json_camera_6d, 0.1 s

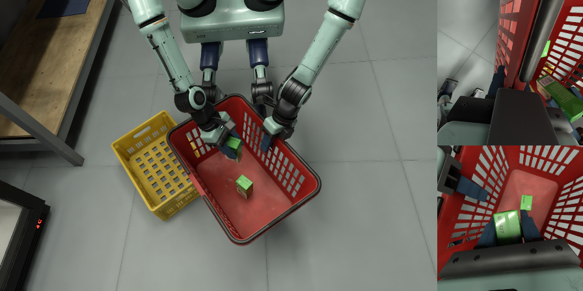R 50 10 851, 55 58 59, -45 81 -38, 41. L 162 1 900, -20 65 74, -82 30 -49, 24. Camera 1191, -13 -48 -87
{"right": {"position": [0.050, 0.010, 0.851], "rotation": [0.702, 0.054, -0.710, -0.447, 0.810, -0.380], "gripper": 0.041}, "left": {"position": [0.162, 0.001, 0.900], "rotation": [0.537, 0.699, -0.472, -0.820, 0.302, -0.486], "gripper": 0.024}}

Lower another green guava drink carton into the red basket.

{"right": {"position": [0.059, 0.042, 0.911], "rotation": [0.700, 0.054, -0.712, -0.448, 0.809, -0.380], "gripper": 0.038}, "left": {"position": [0.161, 0.000, 0.898], "rotation": [0.537, 0.697, -0.474, -0.813, 0.279, -0.510], "gripper": 0.000}}
